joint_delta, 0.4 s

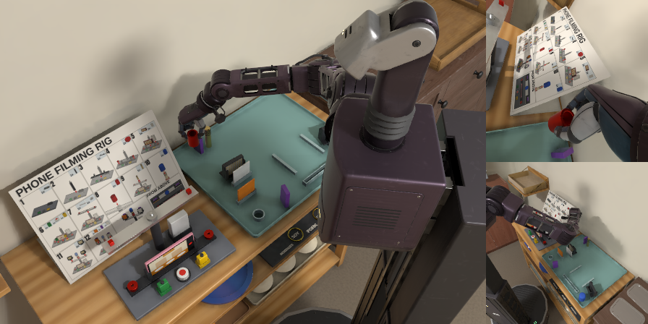R joints 7 59 -15 88 60 -46 -2, 467 -398 188, -1 -1 -100, 99 13 -1, 15, tips 12 20 104, 12 57 105, 5 38 53, -8 35 47, -18 35 43. Torso joints 830. Base. Camera 188 528 1184, 9 -64 -76, -99 -13 -1

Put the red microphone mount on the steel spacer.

R671423406463556408333485t502518495i503483495m500500500r500500500l500500500 B500500500
